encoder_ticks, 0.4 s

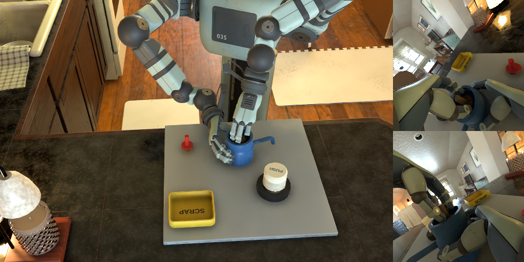R joints 101 6 43 106 -36 54 4, 498 175 966, 22 96 -17, 98 -22 2, 73, tips 12 -3 105, 17 83 105, 3 82 107, -11 82 104. L joints 148 24 41 116 46 -2 0, 498 170 1016, 0 -9 -100, -100 -9 0, 26, tips 13 -20 105, 20 -59 105, 5 -58 105, -9 -34 55. Torso joints 682. Base. Camera 1273 393 1799, -66 -29 -69, -38 93 -3
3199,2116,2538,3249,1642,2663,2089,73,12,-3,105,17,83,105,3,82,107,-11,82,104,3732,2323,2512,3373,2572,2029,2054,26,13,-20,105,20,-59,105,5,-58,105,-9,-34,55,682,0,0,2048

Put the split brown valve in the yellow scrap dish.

3200,2116,2539,3249,1642,2662,2089,58,12,25,106,16,70,107,5,68,106,-10,77,105,3734,2329,2508,3374,2571,2030,2048,14,13,-28,105,20,-53,105,5,-53,105,-9,-34,55,682,0,0,2048
